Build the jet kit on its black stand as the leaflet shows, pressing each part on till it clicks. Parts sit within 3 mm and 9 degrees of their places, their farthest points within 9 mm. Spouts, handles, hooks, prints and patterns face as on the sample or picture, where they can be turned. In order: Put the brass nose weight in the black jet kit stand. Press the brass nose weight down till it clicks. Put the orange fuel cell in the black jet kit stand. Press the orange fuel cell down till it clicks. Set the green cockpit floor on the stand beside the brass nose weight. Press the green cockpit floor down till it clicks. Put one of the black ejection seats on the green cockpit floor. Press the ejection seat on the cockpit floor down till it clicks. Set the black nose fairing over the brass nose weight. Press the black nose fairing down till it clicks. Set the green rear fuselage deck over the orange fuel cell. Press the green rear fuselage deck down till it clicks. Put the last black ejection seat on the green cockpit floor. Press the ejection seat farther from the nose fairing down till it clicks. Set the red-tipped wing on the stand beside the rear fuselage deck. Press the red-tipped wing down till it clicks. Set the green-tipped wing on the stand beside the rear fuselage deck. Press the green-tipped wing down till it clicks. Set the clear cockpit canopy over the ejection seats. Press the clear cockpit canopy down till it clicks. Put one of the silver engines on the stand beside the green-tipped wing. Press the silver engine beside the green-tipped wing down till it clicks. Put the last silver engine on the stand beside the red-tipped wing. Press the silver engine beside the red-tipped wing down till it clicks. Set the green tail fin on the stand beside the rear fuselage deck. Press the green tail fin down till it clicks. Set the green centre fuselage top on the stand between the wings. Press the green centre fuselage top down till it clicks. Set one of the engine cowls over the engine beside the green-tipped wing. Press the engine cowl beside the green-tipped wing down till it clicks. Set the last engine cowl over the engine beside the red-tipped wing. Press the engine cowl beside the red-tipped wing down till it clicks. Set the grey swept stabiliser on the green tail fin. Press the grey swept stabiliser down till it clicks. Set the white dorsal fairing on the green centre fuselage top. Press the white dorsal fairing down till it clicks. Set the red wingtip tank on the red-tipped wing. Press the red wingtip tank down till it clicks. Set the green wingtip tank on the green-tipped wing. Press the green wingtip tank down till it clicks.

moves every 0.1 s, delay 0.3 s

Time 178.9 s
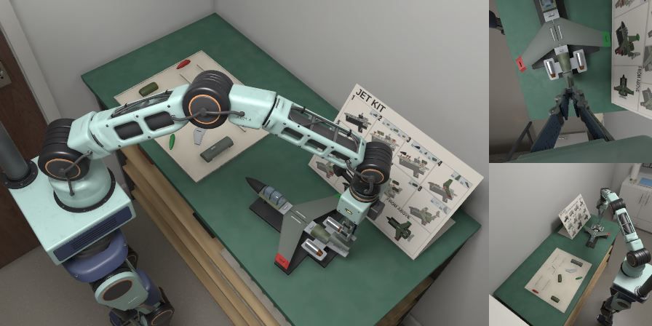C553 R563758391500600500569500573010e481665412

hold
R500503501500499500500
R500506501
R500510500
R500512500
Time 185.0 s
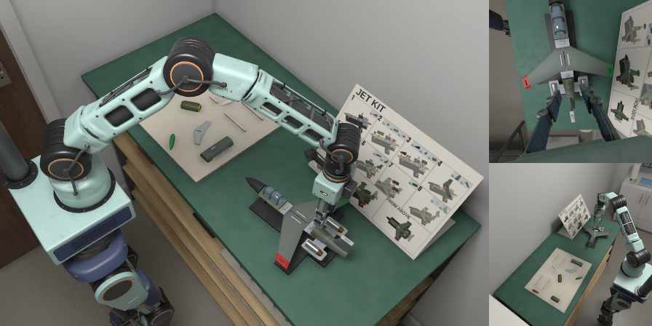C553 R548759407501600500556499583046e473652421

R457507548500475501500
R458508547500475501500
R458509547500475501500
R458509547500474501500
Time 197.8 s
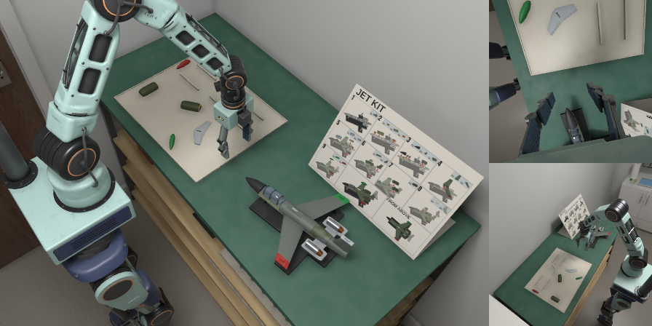C553 R490767470502600503570496571077e436630448

R455510549502501503500
R458510548502501503500
R457510548502501503500
R456510549
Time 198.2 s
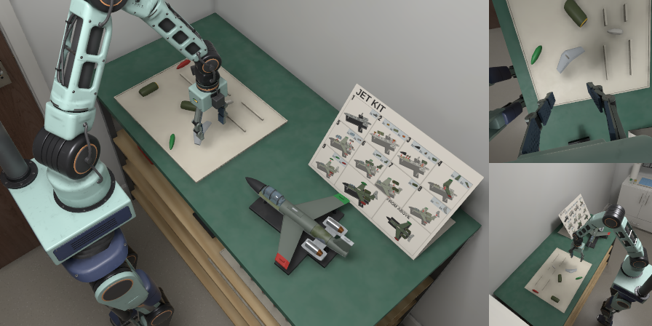C553 R470771491499600505572497570077e428632457

R457510549501501502500
R456510549502501502500
R456510548502501502500
R457510548502501502500
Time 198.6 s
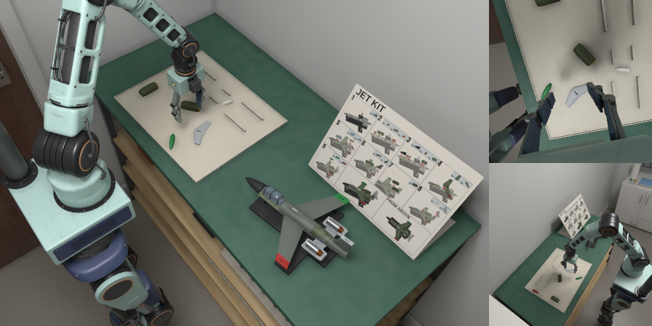C553 R452775512496600507573498569077e420636466

R457511548502501502500
R458510547502501502500
R460509544
R465508539501500501500
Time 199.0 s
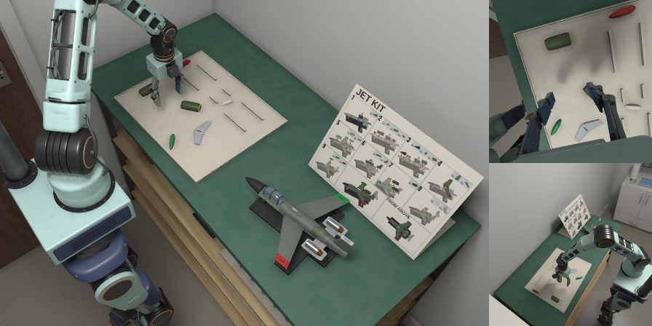C553 R433780533493599509574499567077e411643477

R475506528501500501500
R484504518
R493502509
hold
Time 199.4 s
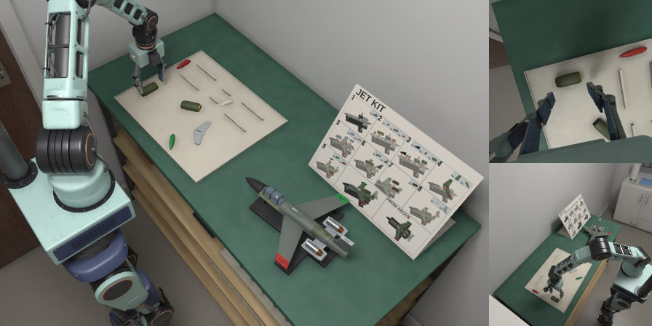C553 R416783551491599509575500567077e401652485

hold
hold
hold
R500505500
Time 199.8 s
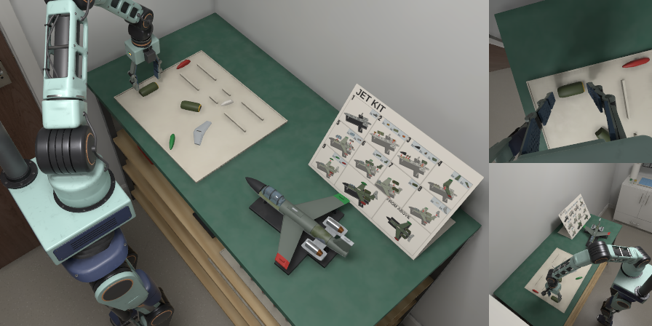C553 R414784554491599510575500567077e399655488

R500510499
R500514499
R500515500
R501512501
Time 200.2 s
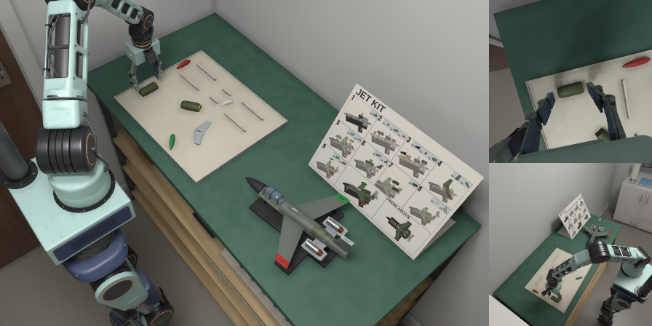C553 R414785554491599510575500567077e399656488

R501507500
R500502500
hold
hold
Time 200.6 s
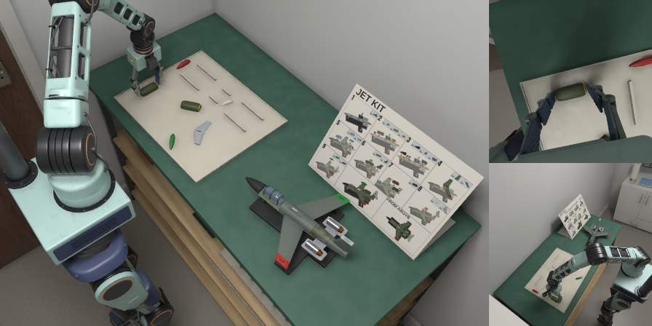C553 R414791554491599510575500567077e400659490

R500500500500500500488
hold
hold
hold
R500499500
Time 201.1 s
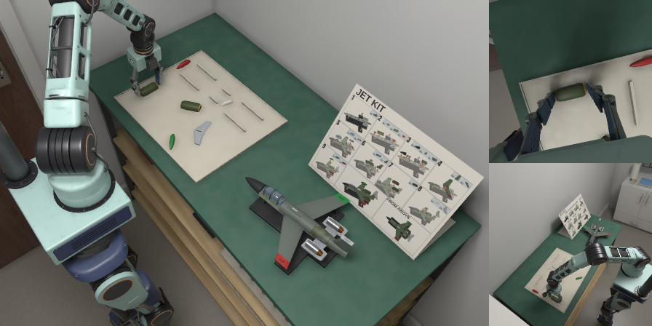C553 R414791554491599510575500567076e400660490

R500497500
R501492499
R502486498
R510481491500498500500
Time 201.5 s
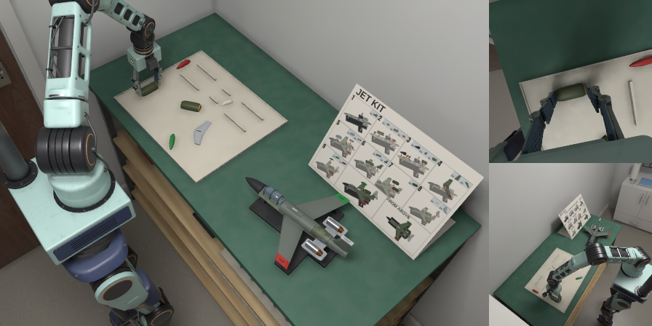C553 R414791554491599510575500567067e400659490

R522480478500495500500
R535482467500492500500
R541485460500490500500
R543488457500489501500
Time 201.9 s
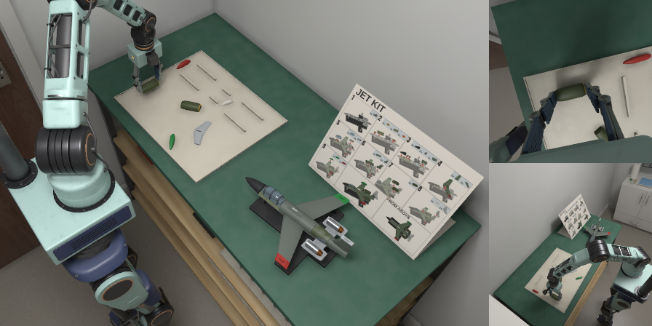C553 R417785551491599510573500568067e401655487

R545490455499488501500
R546492455499486500500
R545493456499485500500
R545494455499485500500
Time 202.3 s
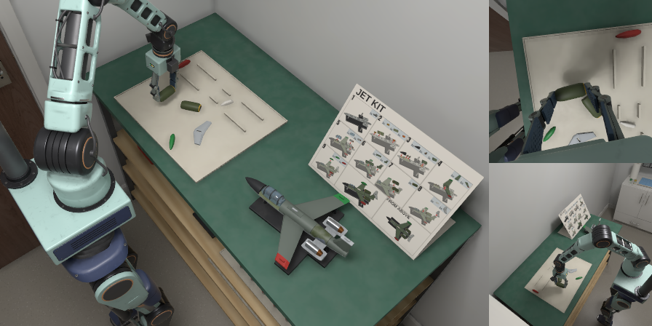C553 R435778534489599510562499579067e413645478

R545494455500484500500
R546495455500483500500
R545495456499483500500
R545496455499483500500
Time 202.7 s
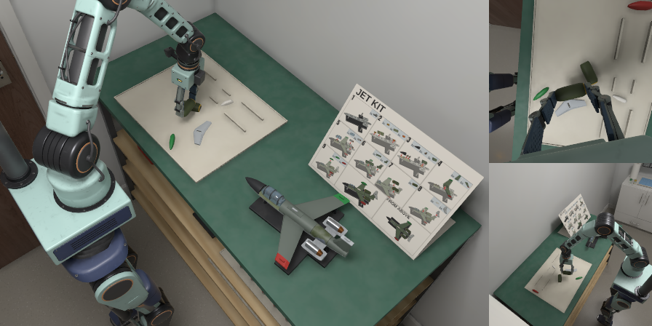C553 R454775514487599506543500590067e426639468

R545496455499483499500
R545496455500482499500
R545496456500482500500
R545496456499482500500
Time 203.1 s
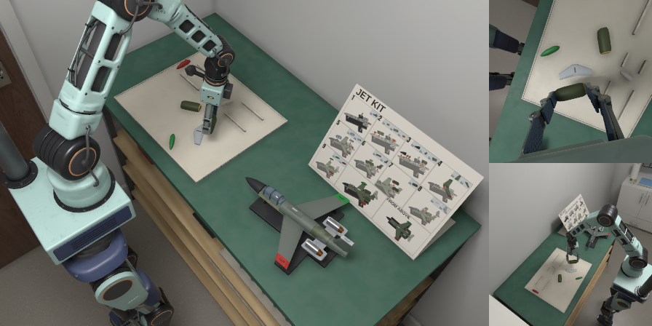C553 R474773494486599503518500598067e439638458

R545497456499482499500
R545497456500482499500
R546497455500482500500
R546497455499483500500
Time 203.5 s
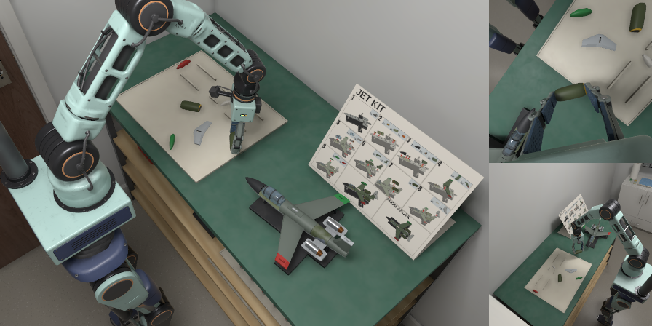C553 R494771475486599499491500600067e449639449

R545497455499483499500
R544498456500484499500
R545498455500485499500
R546498455500485500500
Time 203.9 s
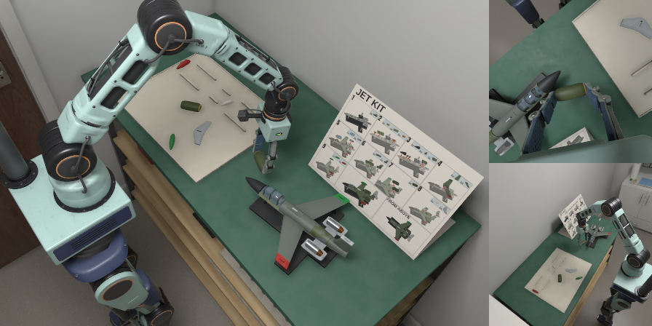C553 R514770455487599495465500594067e459643440

R546498455500485500500
R545500456500487499500
R545500455499488499500
R543501458499490499500
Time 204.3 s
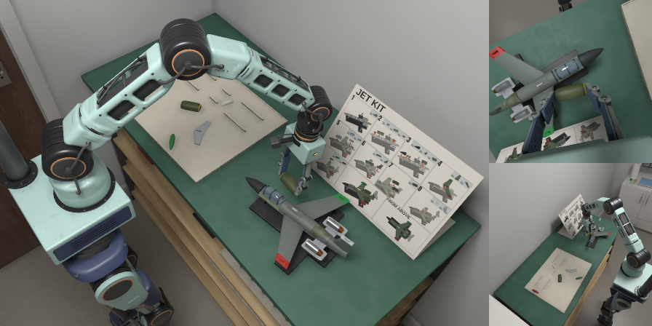C553 R534769436488599493444499583067e470650431

R540502462500492499500
R531504470500494499500
R520506480500496499500
R511505491
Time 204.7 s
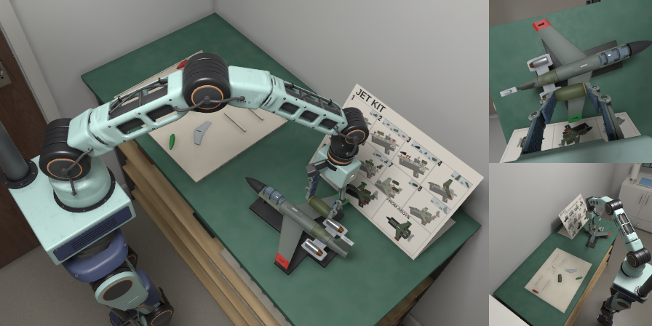C553 R553769417489599490431499572067e480663421

R505502497499499499500
hold
hold
R500500500500500499500
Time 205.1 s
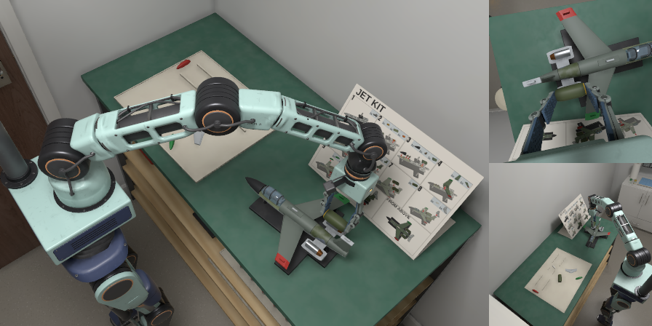C553 R561771409490599490427499569067e485674415

hold
hold
hold
R500503500
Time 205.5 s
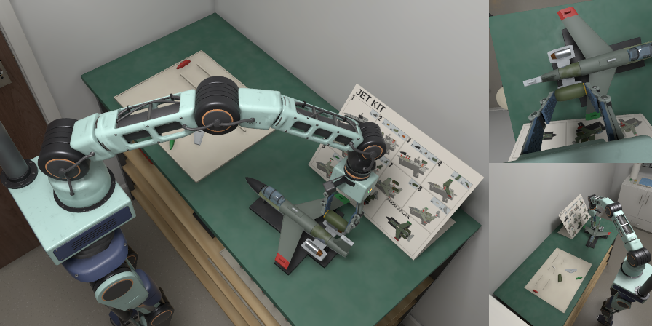C553 R561771409491599489427501568067e485674416

R500505500
R500509500
R500511500
R500510500
R500507500
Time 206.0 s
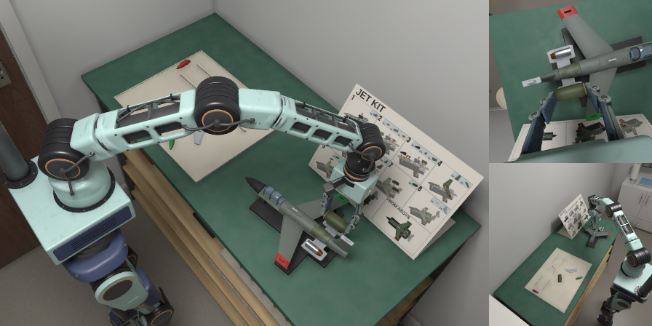C553 R561772409491599489427501568067e485674416

R500505500
R500503500
hold
hold
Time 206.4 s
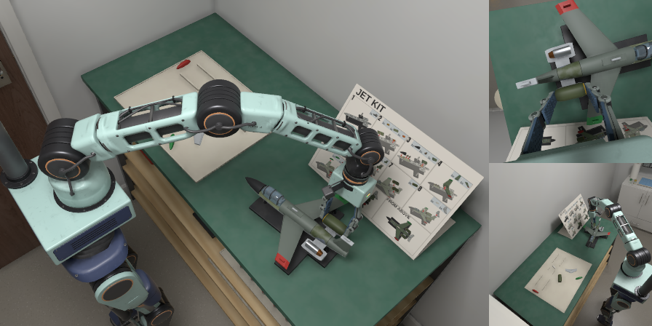C553 R561776409491599489427501568067e486676416

hold
R500500500500499500507
hold
hold
hold
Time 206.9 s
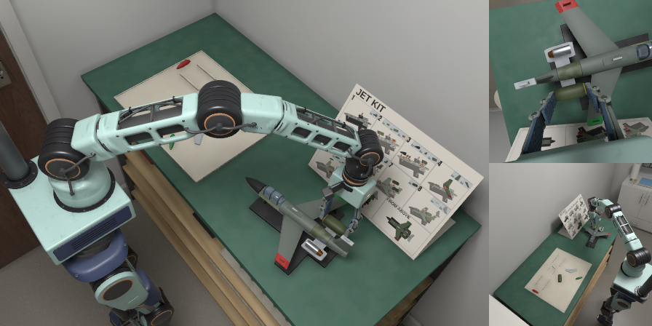C553 R561777409491599489427501568067e486676416

R500499500
R500497500
R500494500502500499500
R500490500504500497500
R500488499506500495500
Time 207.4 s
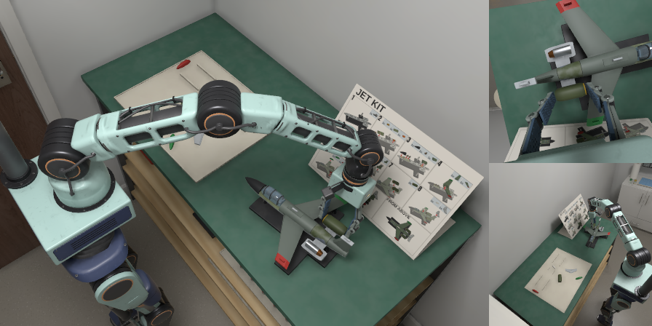C553 R561777409491599489426501567074e486676416

R500490499507501493500
R499494500506501495500
R500497500503500498500
R501500500
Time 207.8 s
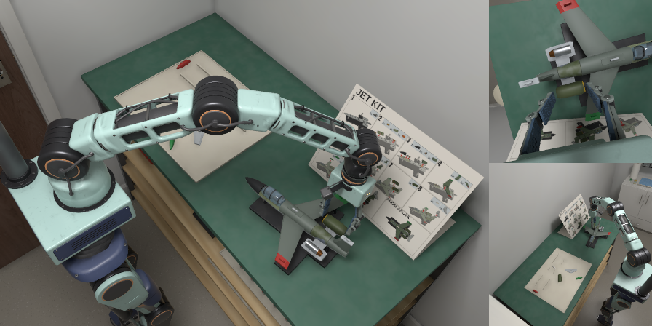C553 R561773409495600495426500567074e484670413

hold
hold
hold
R500501500500500500460
